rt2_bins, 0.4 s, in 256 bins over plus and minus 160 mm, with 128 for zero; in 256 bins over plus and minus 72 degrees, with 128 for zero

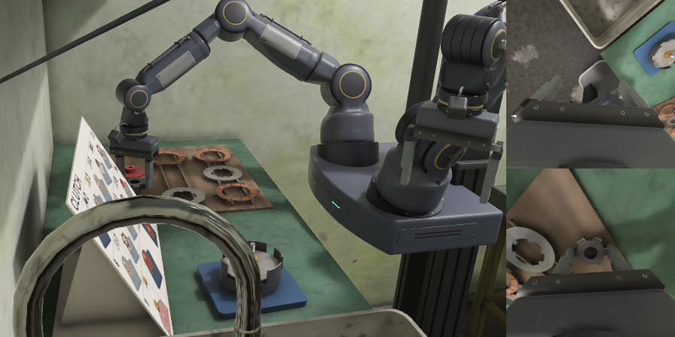R 600 -225 41, 0 0 -100, 87 -49 0, 61. L 178 421 280, 0 0 -100, 71 -70 0, 110. Base. Camera 708 1115 611, -28 -89 -37, -96 28 6

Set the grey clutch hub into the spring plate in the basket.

0 115 161 181 128 128 129 135 128 128 128 128 128 128 0 128 128 128
